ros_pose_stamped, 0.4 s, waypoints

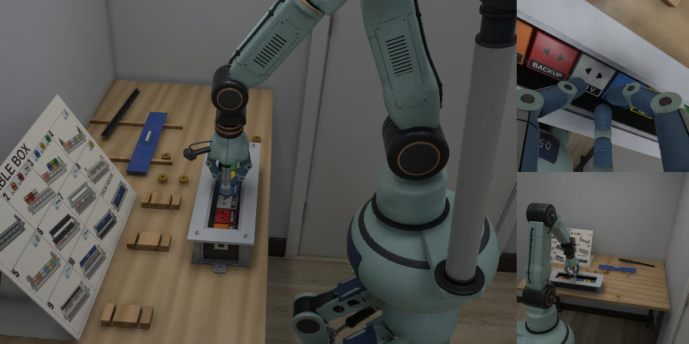R 341 -38 892, 0 -8 -100, -1 -100 8, 20, tips 0 -28 149, 11 6 143, -11 6 143. Base. Camera 281 896 1620, -1 -80 -59, -100 -3 6
pose: {position: {x: 0.3414, y: -0.0376, z: 0.8916}, orientation: {x: 0.999, y: -0.004, z: 0.003, w: 0.039}}
gripper: {position: 0.0198}
thumb: {thumb_x: 0.0000, thumb_y: -0.0278, thumb_z: 0.1485}
index: {index_x: 0.0114, index_y: 0.0064, index_z: 0.1430}
middle: {middle_x: -0.0110, middle_y: 0.0064, middle_z: 0.1428}
base: {forward: 0.0000, left: 0.0000, turn_left: 0.000}

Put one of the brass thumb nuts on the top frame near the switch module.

pose: {position: {x: 0.3449, y: -0.0406, z: 0.8967}, orientation: {x: 0.999, y: 0.005, z: 0.003, w: 0.039}}
gripper: {position: 0.0324}
thumb: {thumb_x: 0.0000, thumb_y: -0.0244, thumb_z: 0.1468}
index: {index_x: 0.0216, index_y: 0.0124, index_z: 0.1466}
middle: {middle_x: -0.0210, middle_y: 0.0124, middle_z: 0.1458}
base: {forward: 0.0000, left: 0.0001, turn_left: 0.000}
